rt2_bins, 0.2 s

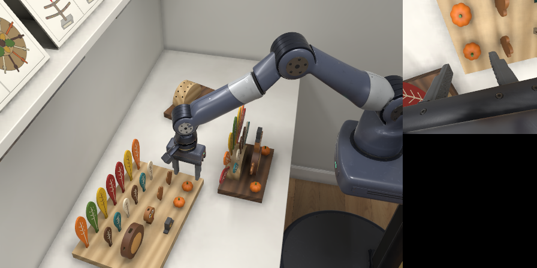R 629 204 111, 0 0 -100, 99 -12 0, 60. Base. Camera 374 1053 1096, 17 -71 -68, -97 -23 0

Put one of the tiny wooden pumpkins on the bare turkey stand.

0 128 128 128 128 128 128 115 128 128 128
